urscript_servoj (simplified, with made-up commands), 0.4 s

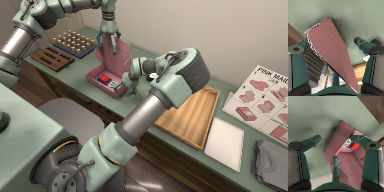R joints 121 20 -137 107 -56 32 137, 474 -25 77, 3 45 -90, 6 89 45, 84, tips 0 -50 146, 43 25 147, -43 26 147. L joints 112 16 -103 58 -109 123 -7, 587 137 223, -8 1 -100, 99 -8 -8, 103, tips 0 59 147, 51 -29 147, -51 -30 147. Torso joints 270. Base. Camera 75 -343 680, 54 25 -80, 50 -86 7
right: servoj([2.1055, 0.3539, -2.3916, 1.8728, -0.9735, 0.5515, 2.3908])
right: rq_move(103)
right: set_thumb([0.000, -0.050, 0.146])
right: set_index([0.043, 0.025, 0.147])
right: set_middle([-0.043, 0.026, 0.147])
left: servoj([1.9497, 0.2880, -1.7969, 1.0147, -1.9049, 2.1503, -0.1175])
left: rq_move(71)
left: set_thumb([0.000, 0.059, 0.147])
left: set_index([0.051, -0.029, 0.147])
left: set_middle([-0.051, -0.030, 0.147])
set_torso([0.270])
set_base([0.000, 0.000, 0.0000])

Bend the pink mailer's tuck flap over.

right: servoj([2.0858, 0.3217, -2.4147, 1.8540, -0.9794, 0.5620, 2.4021])
right: rq_move(96)
right: set_thumb([0.000, -0.051, 0.146])
right: set_index([0.047, 0.015, 0.147])
right: set_middle([-0.055, 0.014, 0.147])
left: servoj([1.8977, 0.2707, -1.7731, 1.0332, -1.9090, 2.0969, -0.0493])
left: rq_move(70)
left: set_thumb([0.000, 0.060, 0.147])
left: set_index([0.052, -0.030, 0.147])
set_base([0.000, 0.000, -0.0004])
